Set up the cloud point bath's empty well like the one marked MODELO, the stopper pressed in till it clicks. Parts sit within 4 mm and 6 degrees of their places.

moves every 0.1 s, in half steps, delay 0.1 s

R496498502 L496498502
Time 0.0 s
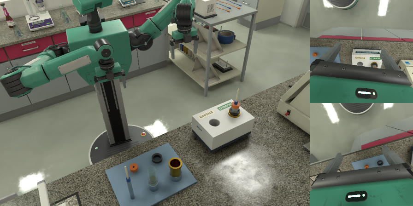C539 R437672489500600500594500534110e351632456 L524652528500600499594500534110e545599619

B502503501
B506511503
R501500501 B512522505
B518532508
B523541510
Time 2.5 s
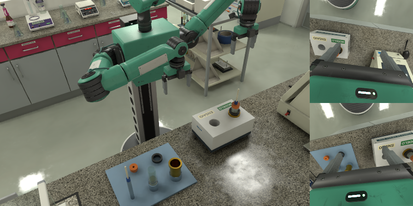C539 R514672485500600500590500544110e432632442 L597652532500600499590500544110e608599625

R497508481
R493520457
R489530432
R487538412500502500470
R486540405500506500500
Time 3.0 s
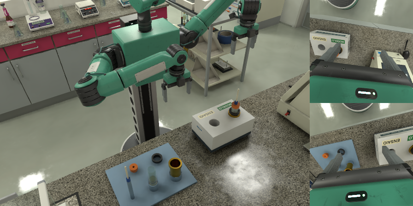C539 R513677473500600500590500543107e427636441 L597652532500600499590500544110e608599625

R487540403500508500500
R489540402499510499500e469526496
R487540403497512500500
R486540405499514501500
R487542403500514500500
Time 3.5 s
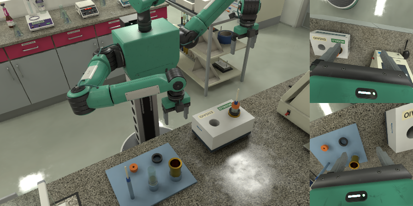C539 R510689446500600500594500535080e418645439 L597652532500600499590500544110e608599625

R489542405499514499500
R487544406499514499500
R489550407500512500500
R490552417499508501500
R493548442497504500500
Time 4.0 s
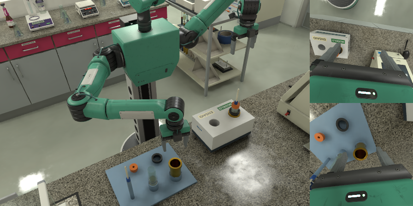C539 R507703417499600501597500523080e416654439 L597652532500600499590500544110e608599625

R495540464
R498522486
R499504499
hold
hold
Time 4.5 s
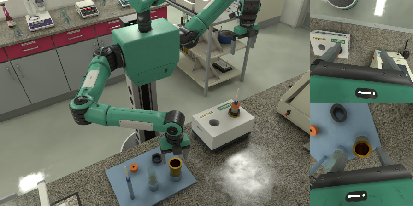C539 R507709412500600500598500522080e417657438 L597652532500600499590500544110e608599625

hold
hold
hold
R497496503
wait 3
R500512500
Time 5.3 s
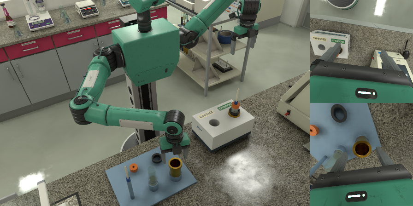C539 R507709412500600500598500522080e417657438 L597652532500600499590500544110e608599625

R501526499
R500530500
R499524501
R497516503
R497508503
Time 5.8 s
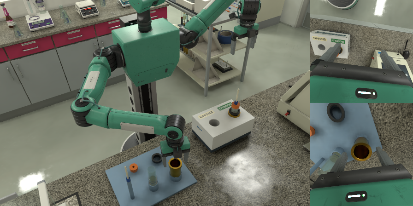C539 R507715412500600500598500522080e417660438 L597652532500600499590500544110e608599625

R497504500
hold
hold
R497498503501500499463
hold
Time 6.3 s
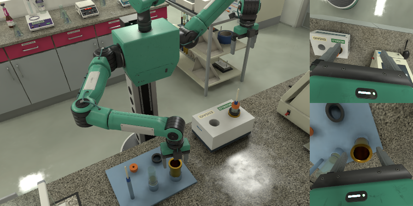C539 R507716411500600500598500522080e417660438 L597652532500600499590500544110e608599625

R499500501500500500500
R499500501
hold
hold
hold
R499480501
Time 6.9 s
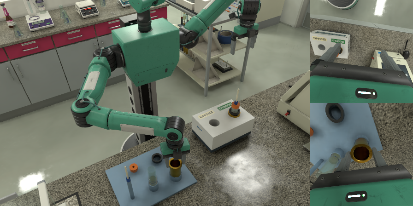C539 R507716412500600500598500522057e417660438 L597652532500600499590500544110e608599625

R499456501e504474499 Le500498494
R499432501
R500420503
R509426513
R523442525
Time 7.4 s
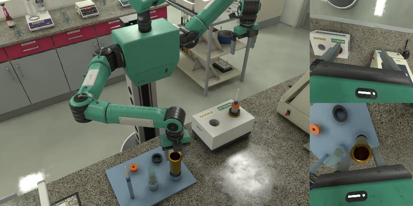C539 R508702412500600500598500522057e417654439 L597652532500600499590500544110e608600625

R540452544
R555452561
R563456569
R566460572
R566464572
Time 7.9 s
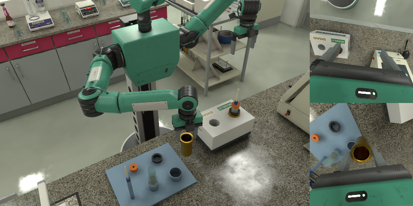C539 R522690427500600500598500522057e428647439 L597652532500600500590500544110e608599625

R565468571
R566472572
R567474574
R567476574499500499500e573480523
R566482575e572482526
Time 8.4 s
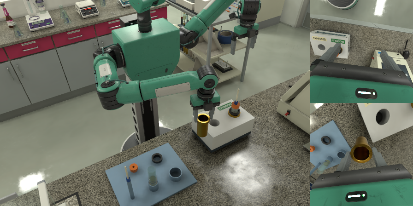C539 R541683447500600500598500522057e447643443 L597652532500600500590500544110e608599625

R563488572e572488529
R559494568
R543506550
R524514529
R506510513
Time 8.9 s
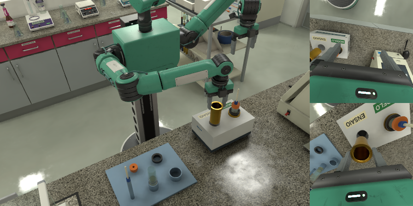C539 R557683464500600500598500522057e464640450 L597652532500600499590500544110e608599625

hold
hold
hold
hold
hold
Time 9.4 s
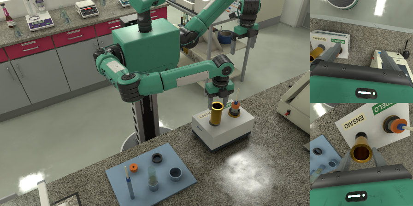C539 R558684465500600500598500522057e465641450 L597652532500600499590500544110e608599625

R497504508
R496512517501500501500
R495516515
R495516507501500501500
R496514501
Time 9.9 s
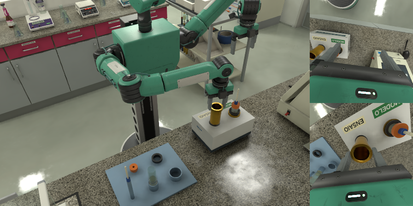C539 R558688467499600501598501522057e466643450 L597652532500600499590500544110e608599625

R497514500
R497520500
R496530501
R497542503
R497552503
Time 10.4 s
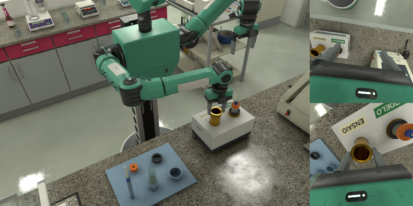C539 R558697467499600501598501522057e466648450 L597652532500600499590500544110e608599625

R496556501
R496550501
R497536503
R497522503
R497506503
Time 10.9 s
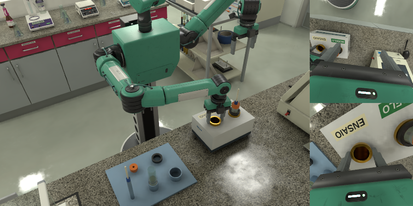C539 R558710467499600501598501522057e466654449 L597652532500600499590500544110e608599625

hold
hold
R497500503500500500517
hold
hold
hold
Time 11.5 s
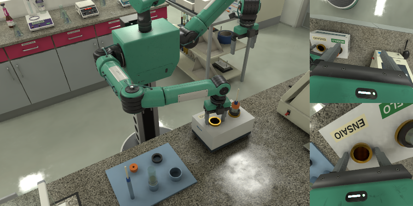C539 R558710467499600501598501522074e466655449 L597652532500600499590500544110e608599625

R497496500
R496480498
R493464498
R479458492
R462462486
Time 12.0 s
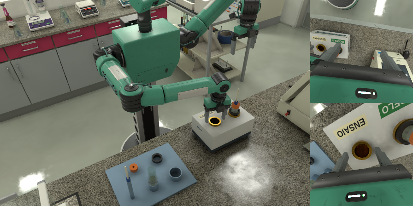C539 R557705467499600501598501522074e466653449 L597652532500600499590500544110e608599625

R436474474
R415486464
R407498460
R407508460
R408516462
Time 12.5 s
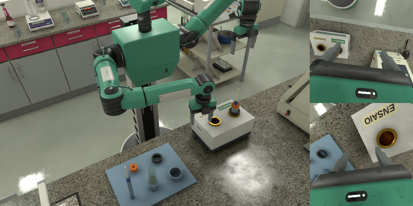C539 R537701458500600501598500522074e448650442 L597652532500600499590500544110e608599625

R410522463500500500500
R410526463
R411528462
R411532462e415512499
R412536463
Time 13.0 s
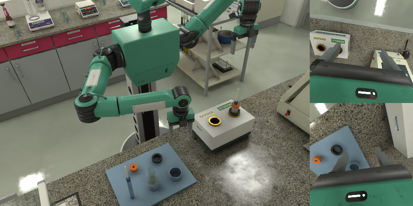C539 R511710445500600501598500522074e417655438 L597652532500600499590500544110e608600625

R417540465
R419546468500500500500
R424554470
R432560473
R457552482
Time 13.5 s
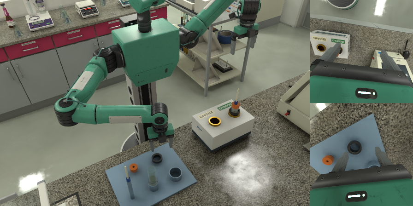C539 R491722437500600501598500522074e399660441 L597652532500600499590500544110e608600625

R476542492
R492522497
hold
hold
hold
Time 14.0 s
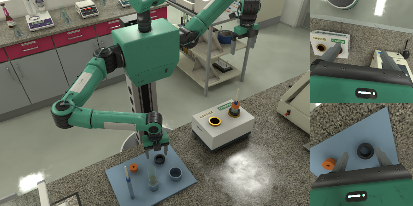C539 R487730435500600501598500522074e394665442 L597652532500600499590500544110e608600625

hold
hold
R516496494
R535496485
R554494476499500499500
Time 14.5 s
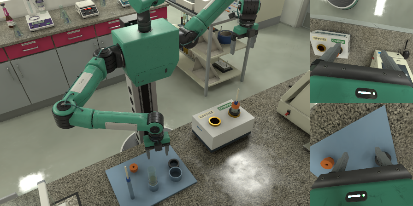C539 R489729433500600501598500522074e396665442 L597652532500600499590500544110e608600625

R565494470e564494487
R555498477
R535502485
R513504494
R501500499
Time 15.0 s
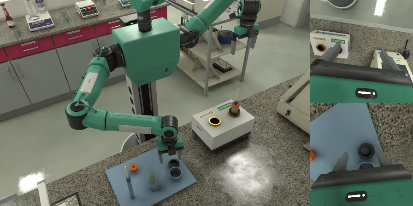C539 R503729427500600500598500522074e410664439 L597652532500600499590500544110e608599625

hold
hold
R510502496
R520506492499500501500
R516516496
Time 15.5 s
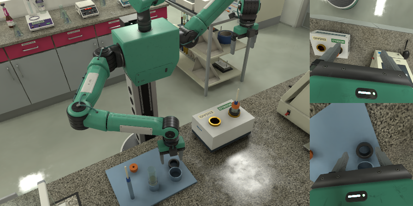C539 R505730426500600500598500522074e413665439 L597652532500600499590500544110e608599625

R506524497
R500520500
R497512503
R497506503
hold
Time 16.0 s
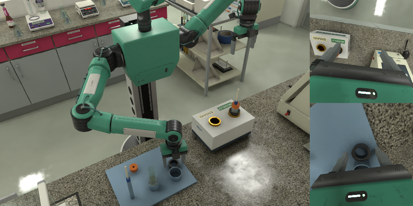C539 R506735426500600500598500522074e415667439 L597652532500600499590500544110e608599625

hold
R497498500499500499471
hold
R497500503
hold
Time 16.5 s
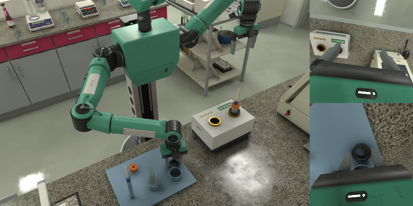C539 R506735426500600499598500522050e414667439 L597652532500600499590500544110e608599625

hold
R499500501500500500494
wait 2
R500476503
R503450506
R518426516
R537414529
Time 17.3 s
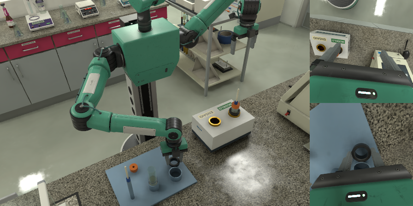C539 R507728427500600499598500522050e415663439 L597652532500600500590500544110e608599625

R552418542
R561426550
R570438556
R575448561503500500500
R576456563
